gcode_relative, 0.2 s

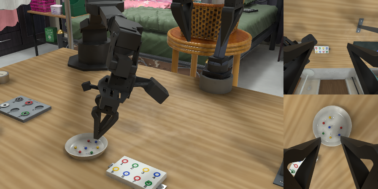R 463 -42 47, 28 -16 -95, -75 -65 -11, 39. L 336 122 250, -1 3 -100, -5 100 3, 66. Camera 876 400 408, -71 -56 -42, -62 78 0

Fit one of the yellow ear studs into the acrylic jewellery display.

T1 G91 G1 X1.1 Y1.5 Z-5.3 A0.1 B-0.6 C-0.5 S38.8
